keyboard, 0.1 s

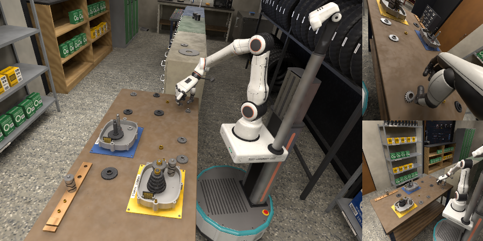R 98 773 1301, -5 100 -3, -79 -6 -61, 21, tips 24 37 155, 24 97 156, 9 62 105, -14 57 94, -31 55 84. Base. Camera 839, 6 57 82, 100 -10 0

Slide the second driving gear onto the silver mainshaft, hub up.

> d12 f3 w11 x1
